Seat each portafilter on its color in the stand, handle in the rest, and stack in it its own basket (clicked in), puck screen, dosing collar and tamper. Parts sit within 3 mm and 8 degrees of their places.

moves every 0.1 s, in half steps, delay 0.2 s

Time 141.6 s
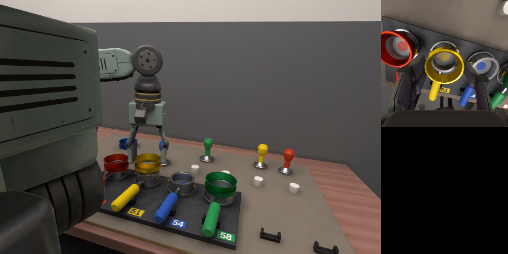C516 R476558377500600500600500499069e390512353

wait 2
R500504500
R500510500
R500518500
R500520500
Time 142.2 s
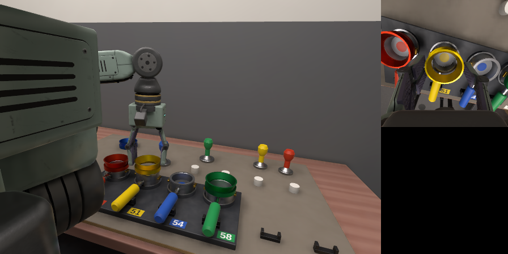C516 R476559377500600500600500499069e390513353

R500514500
hold
hold
R500502500500500500510
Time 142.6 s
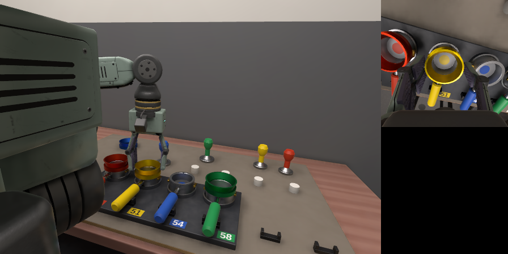C516 R476562377500600500600500499069e390514353

R500502500500500500507
hold
hold
R499490504
